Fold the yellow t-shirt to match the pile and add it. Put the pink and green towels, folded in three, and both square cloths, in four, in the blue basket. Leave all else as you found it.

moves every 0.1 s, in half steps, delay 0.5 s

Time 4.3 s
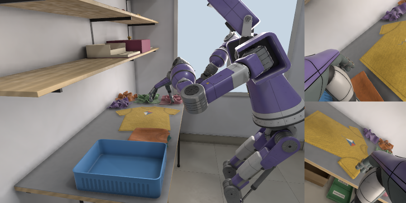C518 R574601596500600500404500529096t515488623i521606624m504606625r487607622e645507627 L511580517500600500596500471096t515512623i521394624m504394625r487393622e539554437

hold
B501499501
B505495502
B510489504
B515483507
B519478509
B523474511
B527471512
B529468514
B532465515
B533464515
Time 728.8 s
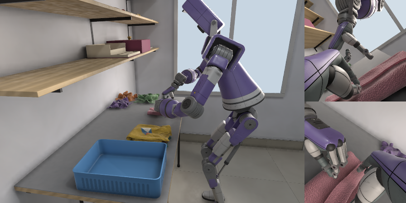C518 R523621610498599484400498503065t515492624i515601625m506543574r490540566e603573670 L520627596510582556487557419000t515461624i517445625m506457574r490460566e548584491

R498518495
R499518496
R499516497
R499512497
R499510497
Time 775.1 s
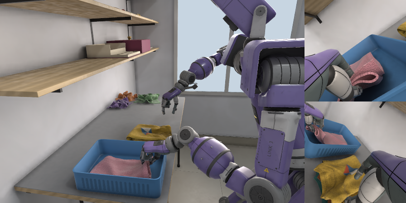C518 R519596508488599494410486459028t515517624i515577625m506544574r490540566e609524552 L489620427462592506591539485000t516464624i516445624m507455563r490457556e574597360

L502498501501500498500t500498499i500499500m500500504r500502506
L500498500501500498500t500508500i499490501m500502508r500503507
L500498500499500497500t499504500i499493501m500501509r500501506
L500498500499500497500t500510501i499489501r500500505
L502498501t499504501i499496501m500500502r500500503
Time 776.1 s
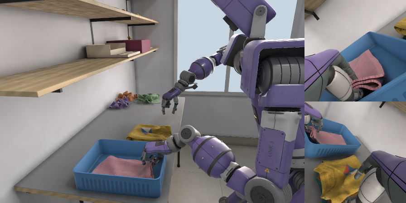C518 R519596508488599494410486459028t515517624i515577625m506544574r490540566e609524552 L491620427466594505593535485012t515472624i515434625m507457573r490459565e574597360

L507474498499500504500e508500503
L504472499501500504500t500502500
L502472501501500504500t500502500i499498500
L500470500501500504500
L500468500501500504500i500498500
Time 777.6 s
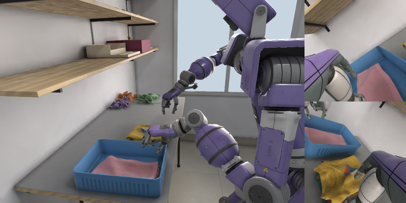C518 R519596508488599494410486459028t515517624i515577625m506544574r490540566e609524552 L493599426459591507590542485024t514480624i515426626m506457575r490460566e571597361

L459480502500502500500e487502536
L470484502e512510555
L485492501e515510541
hold
hold
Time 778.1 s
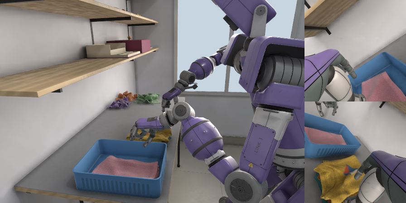C518 R519596508488599494410486459028t515517624i515577625m506544574r490540566e609524552 L480592427459591507590542485025t515481624i515425626m506457575r490460566e558595366

hold
hold
B500499500
B500497500
B500495500
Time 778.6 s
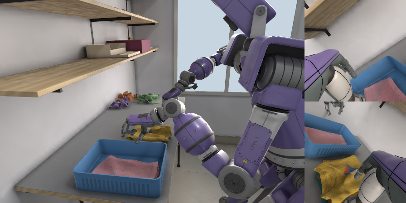C518 R519596508488599494410486459028t515517624i515577625m506544574r490540566e609524552 L474590427459591507590542484026t515482624i515425626m506457575r490460566e560597374

B501494500
B501492499
B501490499
B501488499
B501486499
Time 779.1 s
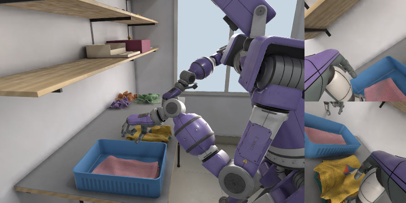C518 R519596509488599494410486459028t515517624i515577625m506544574r490540566e609524553 L475590428459591507589542484026t515482624i515425626m506457575r490460566e560597375

B502484499
B502483499
B502482499
B502480499
L500500500 B502478499
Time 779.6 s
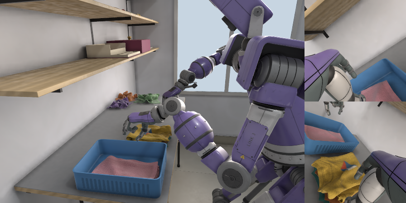C518 R520596514488599494410486459028t515517624i515577625m506544574r490540566e610524557 L475590434459591507589542484026t515482624i515425626m506457575r490460566e560597379

B502476499
B502475499
B502474499
B503473498
B503471498
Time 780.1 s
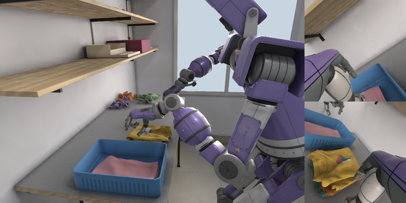C518 R521596526488599494410486459028t515517624i515577625m506544574r490540566e611524569 L476590445459591507589542484026t515482624i515425626m506457575r490460566e561597391

B503469498
B503468498
B503467498
B503466498
B503464498
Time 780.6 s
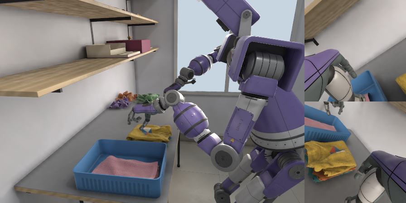C518 R523596541488599494409486460028t515517624i515577625m506544574r490540566e613524583 L477590460459591508589542483026t515482624i515425626m506457575r490460566e562596406

B503463498
B504463498
B504463498
B504462498
B503461498
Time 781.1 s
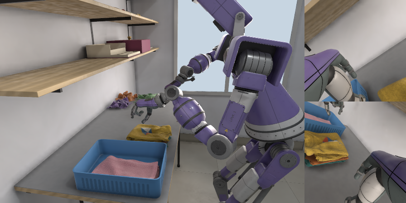C518 R526596559488599495409486460028t515517624i515577625m506544574r490540566e616524601 L479590479459591508589542483026t515482624i515425626m506457575r490460566e564596424

B503460498
B504460498
B504460498
B504459498
B504459497
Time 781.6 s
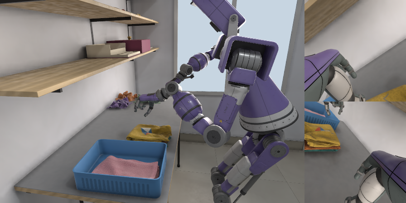C518 R529596580487599495409486461028t515517624i515577625m506544574r490540566e620524622 L482590501459591508589542482026t515482624i515425626m506457575r490460566e566596445

B504459497
B504459498
B504458498
B504458498
B504459498
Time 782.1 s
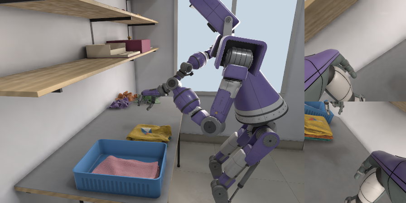C518 R532596603487599495409486462028t515517624i515577625m506544574r490540566e623524643 L485590524459591508589542481026t515482624i515425626m506457575r490460566e568596467

B504458498
B503460497
B503459497
B504461498
B504461498
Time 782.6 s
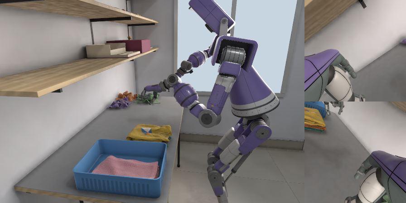C518 R536596626487599495408486463028t515517624i515577625m506544574r490540566e627524666 L488590547459591509589542481026t515482624i515425626m506457575r490460566e571596490

B504462498
B503462498
B503462498
B503464498
B504465498
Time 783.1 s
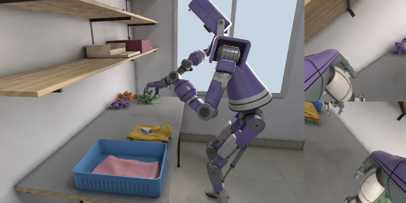C518 R540596648487599495408486464028t515517624i515577625m506544574r490540566e632524687 L491590570459591509589542480026t515482624i515425626m506457575r490460566e573596512

B503467498
B503467498
B503468498
B503469498
B503470498
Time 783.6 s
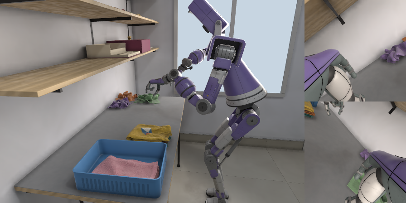C518 R544596668487599495408486464028t515517624i515577625m506544574r490540566e636524706 L494590590459591509588542479026t515482624i515425626m506457575r490460566e576596532

B503472499
B502474499
B502475499
B502477498
B502478499
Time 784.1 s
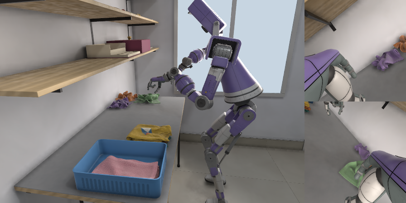C518 R547596686487599495407486465028t515517624i515577625m506544574r490540566e639524723 L496590608459591510588542478026t515482624i515425626m506457575r490460566e578596549

B502480499
B502481499
B502483499
B501485499
B501487499
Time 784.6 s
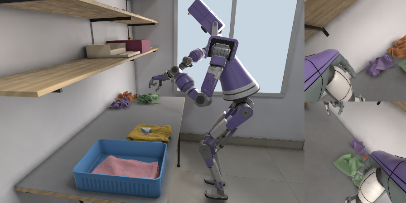C518 R549596699487599495407486465028t515517624i515577625m506544574r490540566e642524736 L499590622459591510588542478026t515482624i515425626m506457575r490460566e580596562

B501489499
B501490500
B501492500
B501494500
B500495499
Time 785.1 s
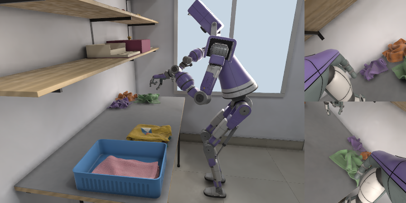C518 R551596708487599495407486466028t515517624i515577625m506544574r490540566e644524745 L500590631459591510588542478026t515482624i515425626m506457575r490460566e582596571

hold
hold
hold
hold
hold
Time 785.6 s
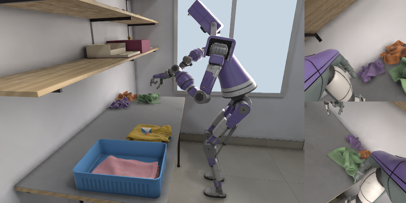C518 R552596712487599495407486466028t515517624i515577625m506544574r490540566e645524749 L501590635459591510588542478026t515482624i515425626m506457575r490460566e582596575

hold
hold
hold
hold
hold
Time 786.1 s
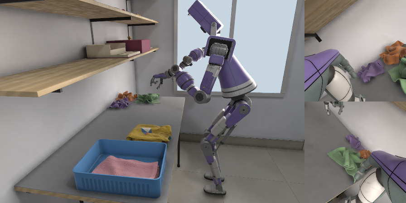C518 R552596712487599495407486466028t515517624i515577625m506544574r490540566e645524749 L501590635459591510588542477026t515482624i515425626m506457575r490460566e582596575

hold
L510510497503502510500e513502469
L520520492505504517500e527502442
L525526490506506519500e541502438
L524526492507506522500e551504452
L524526494507504522500
L524526492508504520500
L524524492508506520500
L524526492507506522500
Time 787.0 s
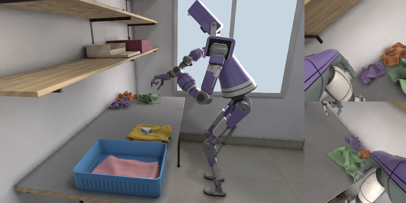C518 R552596712487599495407486466028t515517624i515577625m506544574r490540566e645524749 L503592634453587513584549477026t515482624i515425626m506457575r490460566e587597566

L524528492507504522500
L524526494505504521500
L524526494505504521500
L522524493506504519500
L515518495504504512500
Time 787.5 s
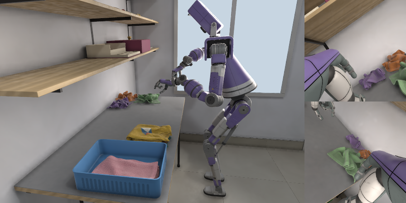C518 R552596712487599495407486466028t515517624i515577625m506544574r490540566e645524749 L509598633438576521572565477026t515482624i515425626m506457575r490460566e603597558

hold
hold
hold
hold
hold
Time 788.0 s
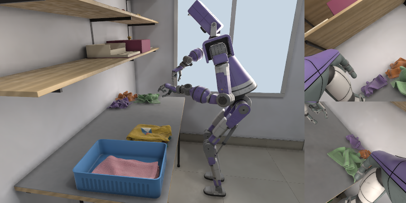C518 R552596712487599495407486466028t515517624i515577625m506544574r490540566e645524749 L515605631427562528558578478026t515482624i515425626m506457575r490460566e621597562

L501494503501502503500e494498494
L500488506502502505500e493498495
L501482509504504508500e497500501
L502478513506506508500e501502504
L505472517507508511500e501502504
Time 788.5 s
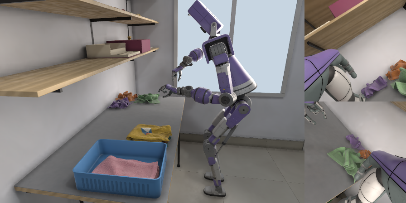C518 R552596712487599495407486466028t515517624i515577625m506544574r490540566e645524749 L515605631426561528557579478026t515482624i515425626m506457575r490460566e621597562

L506468519508508513500e502502507
L508468524508512513500e501502509
L513470530506514513500e501502509
L516472531504516512500e501500509
L518478534503518510500e499502508
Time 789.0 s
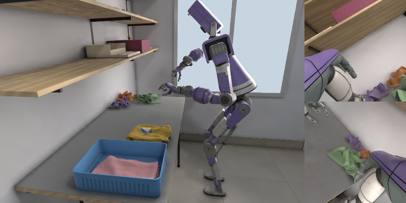C518 R552596712487599495407486466028t515517624i515577625m506544574r490540566e645524749 L516599634423555534551584479026t515482624i515425626m506457575r490460566e620597562

L519484535500520506500e499502508
L521492535499522502500e499502508
L520500533496520499500
L516510531491516495500
L514516526490514492500e500502513
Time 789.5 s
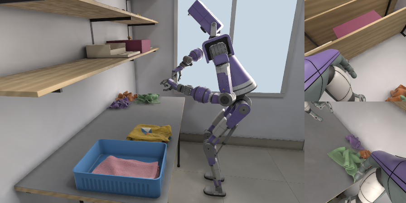C518 R552596712487599495407486466028t515517624i515577625m506544574r490540566e645524749 L519592642423544546538590478026t515482624i515425626m506457575r490460566e621597565

L510522520490510488500e496502505
L505528510486504485500e496500505
L499530504487498483500e500500511
L493532495487494483500e500502511
L489530490487488483500e500502511
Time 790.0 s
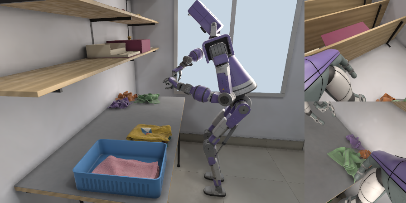C518 R552596712487599495407486466028t515517624i515577625m506544574r490540566e645524749 L524593651433549556536587467026t515482624i515425626m506457575r490460566e621598569

L485526482489484483500e502500511
L483520477492482487500e502500511
L482518474493480489500e503502510
L482512474495478490500e500502511
L482508472496478492500e501500509
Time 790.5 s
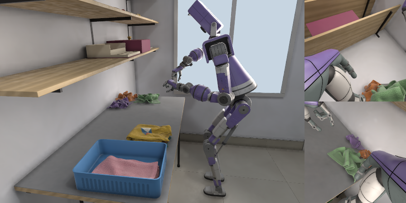C518 R552596712487599495407486466028t515517624i515577625m506544574r490540566e645524749 L524601651440565547549576458026t515482624i515425626m506457575r490460566e621598571

L482504472498478495500e501500509
L485502476497482497500e502500507
L488500481499484497500e500500506
L492498487500488500500e501500504
L494500492500492500500e502500505
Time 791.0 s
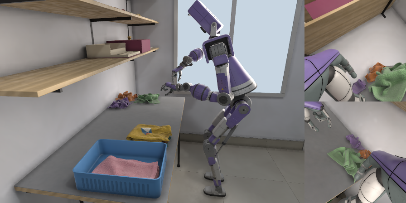C518 R552596712487599495407486466028t515517624i515577625m506544574r490540566e645524749 L519606644440573533564568465026t515482624i515425626m506457575r490460566e621598573

L498500495
hold
hold
hold
R481508500501504498500 L496504511497498490500e477504500
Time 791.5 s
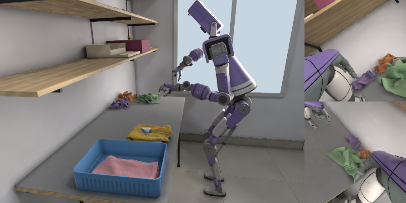C518 R552596712487599495407486466028t515517624i515577625m506544574r490540566e645524749 L516606639438574524569567473026t515482624i515425626m506457575r490460566e621598574

R465516498501508496500 L492508523495498483500e453508500
R454522498501508496500 L488510528493498478500e440508502
R456520499501508496500i500499500 L490510528493496478500e439506506
R458518498501510496500 L492508527493496478500e439504510
R458520498501510496500 L492510527493498478500e440502513
R458520500501508496500 L491510526493498478500e440498515
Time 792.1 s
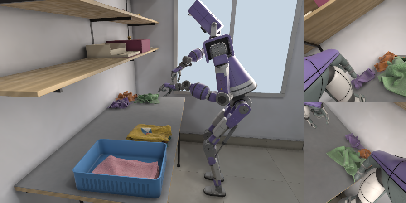C518 R549597712489599496406488468028t515517624i515577625m506544574r490540566e642530749 L515607641442578522573562473026t515482624i515425626m506457575r490460566e617599574

R456520499501508496500t500501500 L490510528493498478500e439496516
R458520498501510498500 L491508526494498481500e440494519
R458520498501510498500 L491510526494498481500e441492521
R458520498501508496500 L491510526493496478500e441488523
R456520499501508496500 L490510528493496478500e440484525
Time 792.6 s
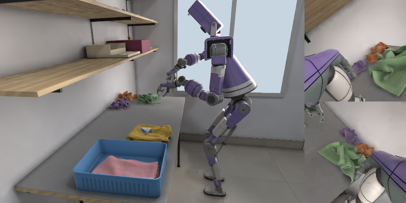C518 R537603712492600497403492476027t515517624i515576625m506544574r490540566e633545746 L514610648458590515585544472026t515482624i515425626m506457575r490460566e600600577

R456520499501508496500 L490510528493498478500e443482524
R458520498501510496500t500501500i500499500 L492510529493498478500e444480525
R458518498501510496500t500501500 L491508526495498479500e446478525
R458520498501508496500t499500500 L491510526495498479500e448476526
R458520500501508496500t500499500 L491512526493496478500e448472526
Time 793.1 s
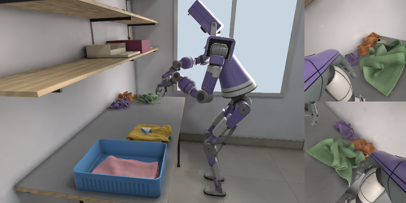C518 R526608712496600498401495484026t515518624i515576625m506544574r490540566e622556742 L511613655475597508593526473026t515482624i515425626m506457575r490460566e585597583

R460520499501508498500 L491510526494496481500e453472526
R475512499503506499500 L494504517496498488500e471482515
hold
hold
hold
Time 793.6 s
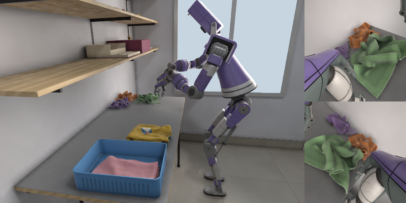C518 R515614711500600499400500492026t515518624i515575625m506544574r490540566e610562736 L510616662495600501596506474026t515482624i515425626m506457575r490460566e570591590

R498512499499498502500t500501500 L499512504501500503500
R495526496499496504500 L497522508502498505500t500499500i500501500
R494534494498496506500t500505500i500495500m500500499r500500499 L499530510502496505500
R493536495500496506500t500501500i500499500m499500500r500501500 L498532512
R493540495500496506500m500500501 L495536513501496504500
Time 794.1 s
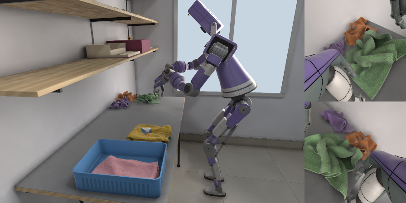C518 R512615711500600500400500494026t515518624i515575625m506544574r490540566e607564734 L509617664500600499597500475026t515482624i515425626m506457575r490460566e566589592

R493538495500494506500t500499500m500500501 L495534513502496505500
R496534494499494504500 L499530510502496505500
R499530497499496504500r500499500 L500526506501498504500
R500524500 L501524503
R500520500 L500520500
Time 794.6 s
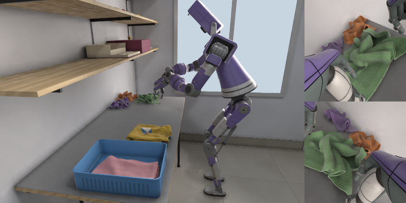C518 R510624710496600499401496491023t515520624i515573625m506543574r490541566e608568731 L508625666496600501597504477025t515481624i516425626m506457575r490460566e569590594

R498514499 L500514500502498501500
R501512498 L500510500
Ri500499500 L500506500500500500500
R500506500t500503500i500497500 Lt500497500i499503500
R498506499t500503500m500500499 L496506499t501495499i500505499m500500499
